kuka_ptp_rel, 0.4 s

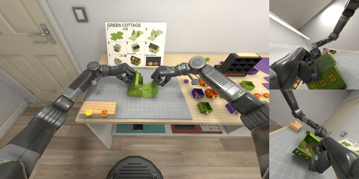R joints 63 44 -57 83 124 -61 -66, 518 -114 73, 4 47 -88, 8 88 47, 0, tips 17 24 107, 20 35 72, 6 43 75, -10 40 67, -21 39 60. L joints 57 23 -45 65 133 -70 -82, 528 4 96, -8 -78 -62, 6 62 -79, 0, tips 16 -25 106, 20 -35 72, 6 -43 75, -10 -40 66, -21 -39 60. Torso joints 258. Base. Head 0 45. Camera 109 -1 493, 65 0 -76, 0 -100 0

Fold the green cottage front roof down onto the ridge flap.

R: PTP_REL {A1 0.93, A2 -3.09, A3 1.11, A4 0.87, A5 1.17, A6 2.70, A7 2.34}
R: GRIP(0.4)
L: PTP_REL {A1 0.04, A2 0.07, A3 0.01, A4 0.19, A5 0.00, A6 0.08, A7 0.13}
L: GRIP(0.1)
